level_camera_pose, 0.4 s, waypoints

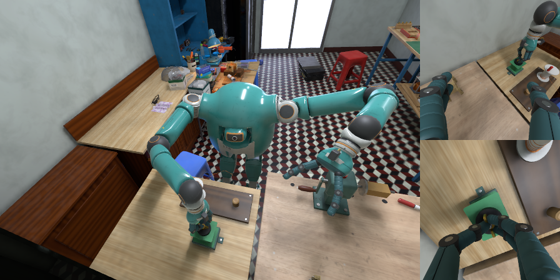R -120 730 308, 0 100 0, 67 0 74, 0, tips 0 -9 142, 12 3 144, -12 13 148. L 227 529 304, -68 58 -45, -55 1 83, 126, tips 0 75 146, 12 -74 147, -12 -74 147. Base. Camera 830, -8 68 73, 99 12 0
R470683327500600500567500574000t500500500i500500500m500500500 L557632326432558455445501583126t500500500i500500500m500500500 B500500500

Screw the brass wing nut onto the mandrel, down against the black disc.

R470679327501600499561500579036t500480503i500523501m500514499
